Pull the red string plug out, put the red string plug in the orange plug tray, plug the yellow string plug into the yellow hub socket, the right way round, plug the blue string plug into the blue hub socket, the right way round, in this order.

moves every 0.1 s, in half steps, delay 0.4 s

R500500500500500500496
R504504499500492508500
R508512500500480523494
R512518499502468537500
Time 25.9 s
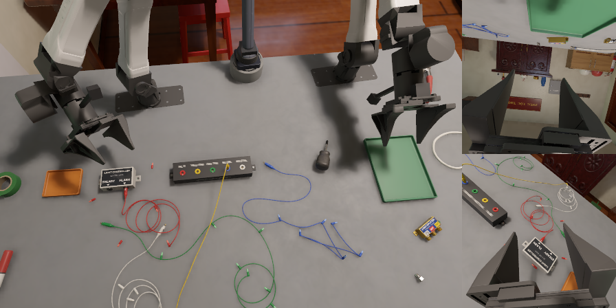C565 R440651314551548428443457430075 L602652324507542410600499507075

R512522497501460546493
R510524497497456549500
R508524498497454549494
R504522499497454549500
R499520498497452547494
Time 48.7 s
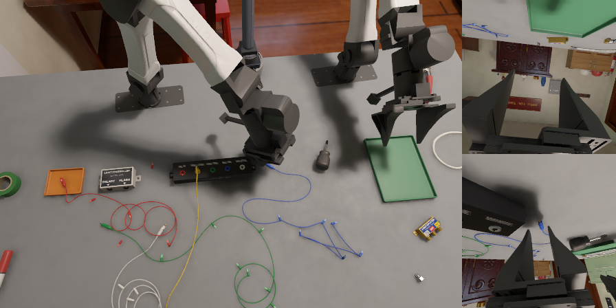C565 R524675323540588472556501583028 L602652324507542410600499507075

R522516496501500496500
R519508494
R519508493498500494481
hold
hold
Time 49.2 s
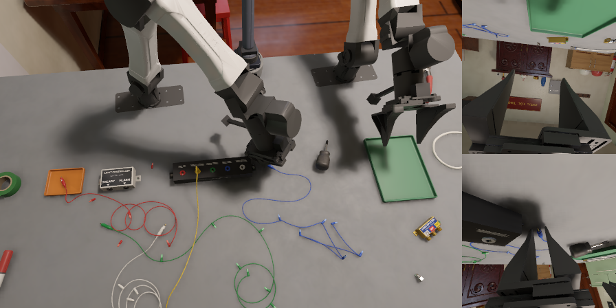C565 R525679323538589474556500583019 L602652324507542410600499507075

hold
hold
hold
R509514495500500500525
hold
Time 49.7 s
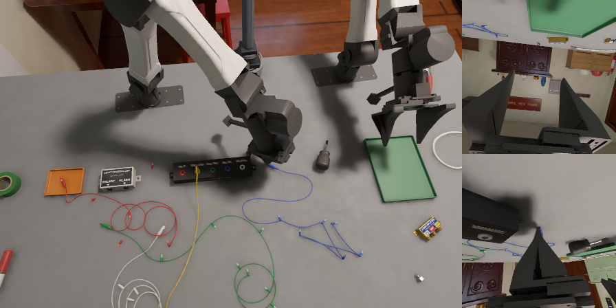C565 R526678323540587473556500583000 L602652324507542410600499507075

R510514497
hold
R510498497
R504480501499496496500
R503470503
R504466505499496496500
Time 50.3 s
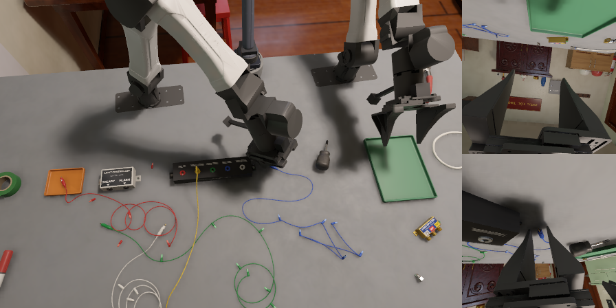C565 R526679323539588473556500583025 L602652324507542410600499507075

R507468502
hold
hold
hold
R518498497499496496496
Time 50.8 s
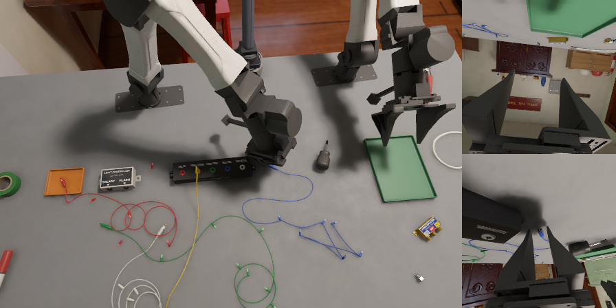C565 R525677324539588474555500583025 L602652324507542410600499507075

R525512493501494496495
R525518487
R519518486499498498500
R511514488
hold
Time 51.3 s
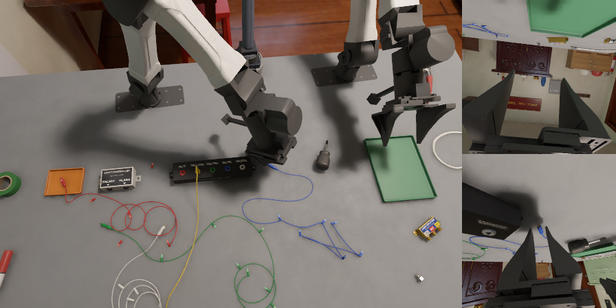C565 R525677323540588474555500584020 L602652324507542410600499507075

R510508491
hold
hold
R507508490499500498480
hold
R508508491
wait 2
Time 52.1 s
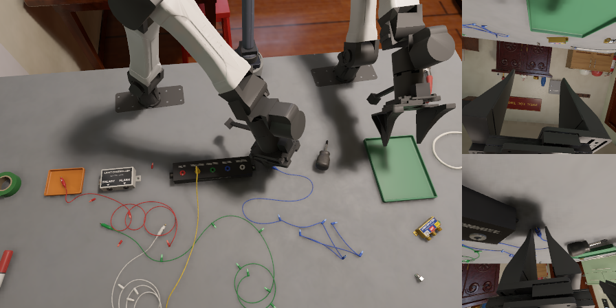C565 R527679322541588474554500584018 L602652324507542410600499507075

hold
R503482497498500499500 L469502492509506516496
R497458503494500500500 L437504485520510534491
R483446513485502498500 L413502481530512546500
R474442526471502494500 L405498481535512550495
R458450541457504489500 L402498484540510551500
R438464547446508486500 L403500488543506550494
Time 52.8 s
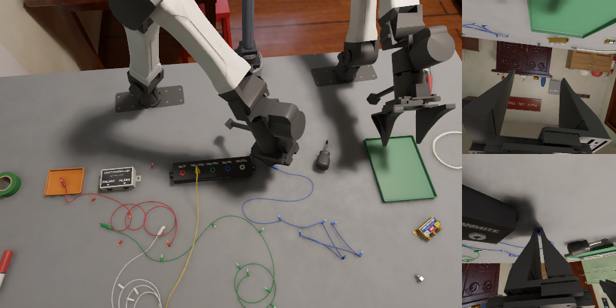C565 R527678322541588474554500584007 L599653324503546411600505506066

R423478543446512484500 L401500495547502547500
R423488535454512484500 L400498500550500544495
R441492521467510487500 L399496504553500541500
R463494510481506491500 L400496506557498538495
R484496502490504495500 L403498509559494533500
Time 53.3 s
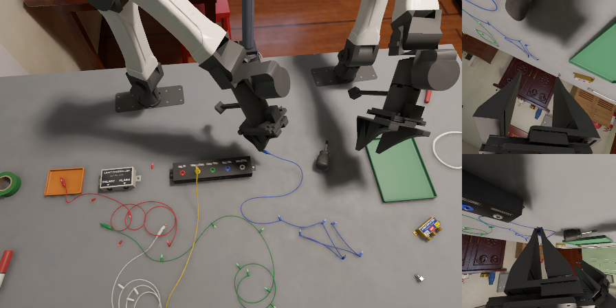C565 R518668330544573448557522579007 L577654320474568431590542508055

R492498502 L403498511560492529495
L406498512561492524500
L406498514562490522494
L409500516565488517500
L409502518566486512495
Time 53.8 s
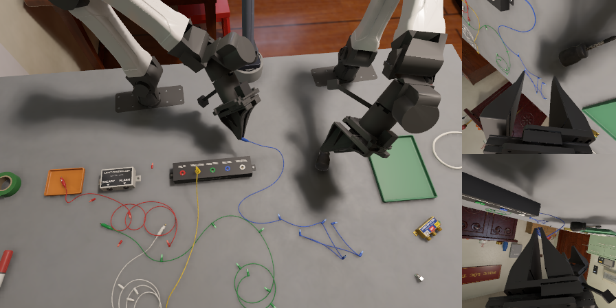C565 R508666334546558432563533571007 L554654322454581464574557535040

L410506520566486506500
L413510523565486502496
L419514523560486499500
L427518523553488495500
L440528521538492495500
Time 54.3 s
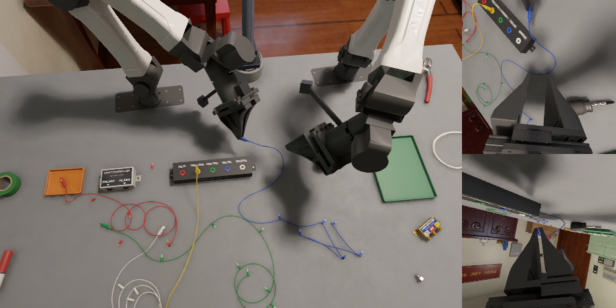C565 R508666334546558432563533571007 L532654326444583503562539568029

L455536517522496498500
L470532513
L481526512
L489520512
hold
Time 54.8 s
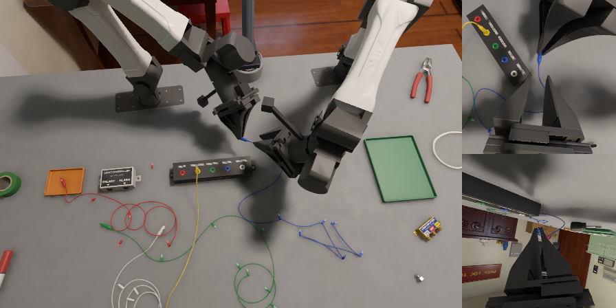C565 R508666334546558432563533571007 L516659331445578530555507583025

hold
hold
L490514509508498500495
L487518512511496501492
L485522513511496501500
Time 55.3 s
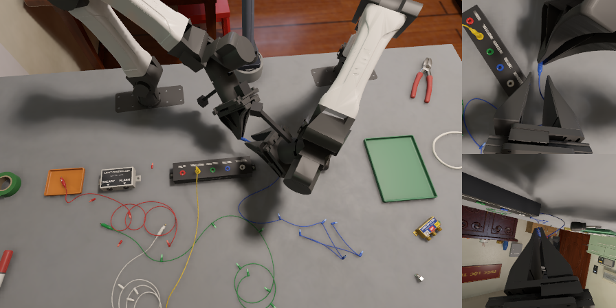C565 R508666334546558432563533571007 L513661332445578531555506583025

L485522513510496499500
L484522511
L488518510
L492516509
hold
L495514505
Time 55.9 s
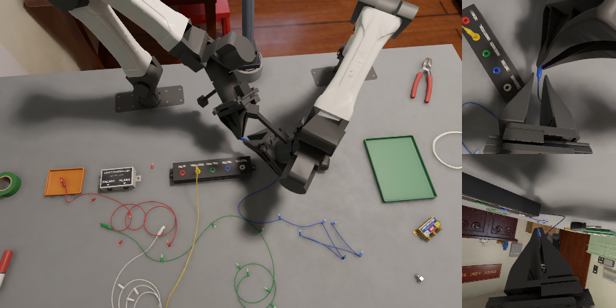C565 R508666334546558432563533571007 L511664334445577533553501585017

hold
L495510505504498501483
hold
hold
hold
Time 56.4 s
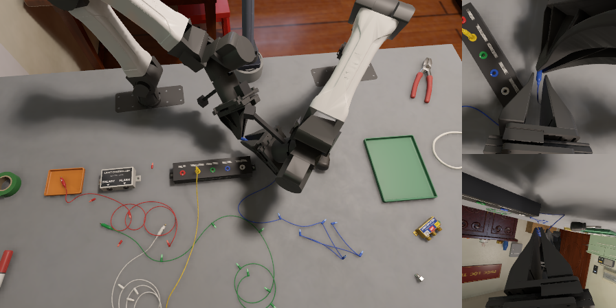C565 R508666334546558432563533571007 L510665334445577533553501585017

hold
hold
R498498501499502498512
hold
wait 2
R495490504
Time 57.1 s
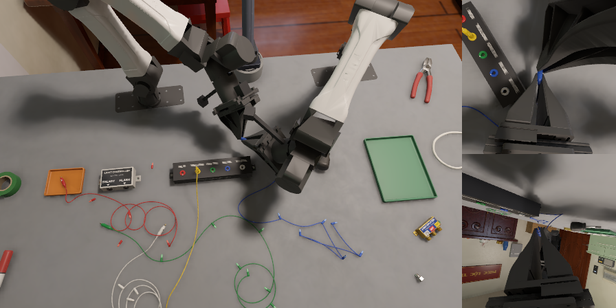C565 R508666334546558432563533571007 L510665334445576533552501585007

R489480513
R487474518
R488474518
R495478512
hold
hold
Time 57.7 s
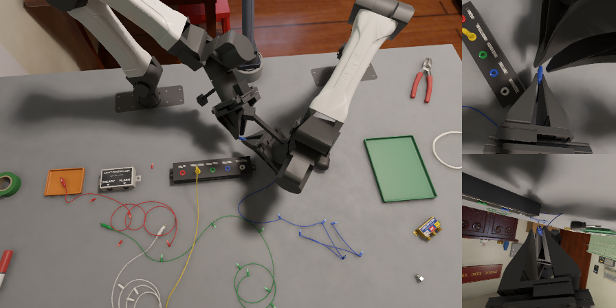C565 R506665336546558433563533571019 L510665334445576533552501585007

hold
R480476502503512495500
R455468504513522494504 L497506503
R435466504524534491500 L496506501498502501500
R422470504535544490503 L494504500492508500500
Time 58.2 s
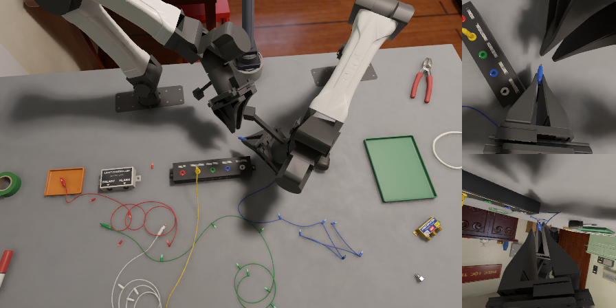C565 R505664338545558433563533571019 L510665334445576533552501585007

R412472504538554489500 L493494498479516500500
R410474507538556489500 L491482496466526499500
R419484494538558489500 L488476495456536498500
R432494474539558485500 L485474492448544498500
R442500450536556479500 L484476486444548499500
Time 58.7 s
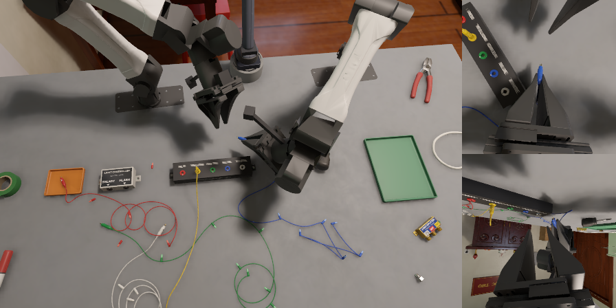C565 R491659339531568434580518557025 L510666334445577532555503584007

R445502432530552473500 L482482482444548499500
R439500426522548469500 L484496480445548497500
R435496427516544468500 L483506478448550494500
R449494444507532475500 L482504474450550492500
R466492460501520481500 L480502468447550490500
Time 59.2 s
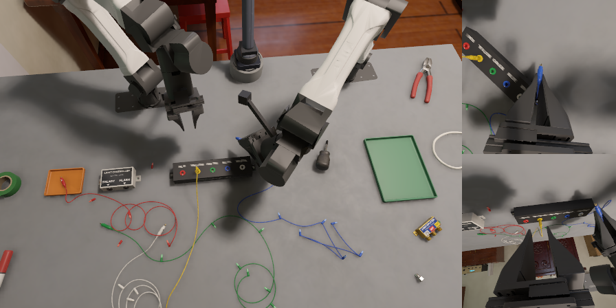C565 R474657335512583446598498519025 L507665333454586521576525560007

R483492478499508490500 L480504468449548490500
R494496485 L480504468451548487500
R502496491 L477498465452548485500
L476490461449548483500
L474484462449546483500
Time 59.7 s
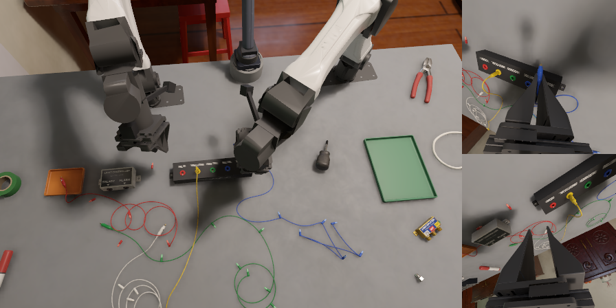C565 R459658321513588454596477482025 L504664328463593497593537506007

L475484463454542484500
L480498473465534485500
L488516481475524486500
L492526488485514492500
L496530495
